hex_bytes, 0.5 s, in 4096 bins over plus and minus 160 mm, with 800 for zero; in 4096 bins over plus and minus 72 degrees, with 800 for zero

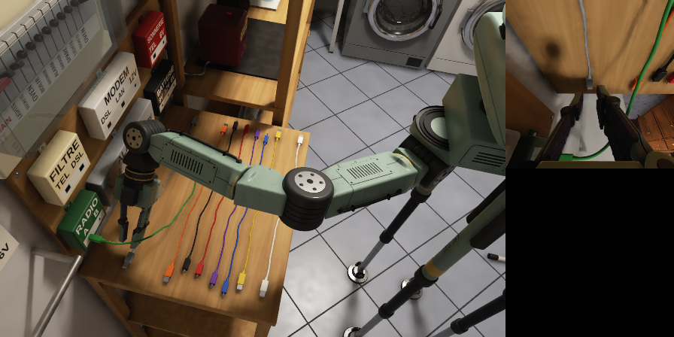R -240 801 403, -18 82 -54, 96 3 -27, 23. Base. Camera 873, 5 79 61, 100 -6 0

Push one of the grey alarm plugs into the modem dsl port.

81680A886800800800CEF800800800
